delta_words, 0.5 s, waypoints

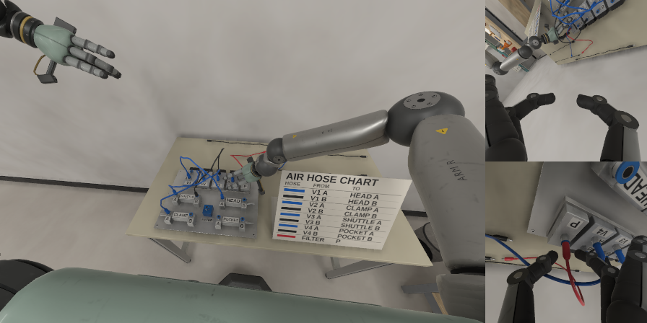R 18 609 438, -26 86 44, -89 -4 -46, 26, tips 0 -22 145, 23 99 132, 0 21 147, -23 100 131. L -335 181 466, 78 61 13, -48 45 76, 30, tips 0 25 129, 23 -102 129, 0 -23 131, -23 -103 129. Base. Head 6 49. Camera 1553, 0 76 65, 100 0 0

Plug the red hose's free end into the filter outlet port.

R right 6 up 11 near 16 close 1t500500500i500503497m500499500r500503498 L right 0 open 1t500500500i500501500m500500499r500500500 B500500500 E500499
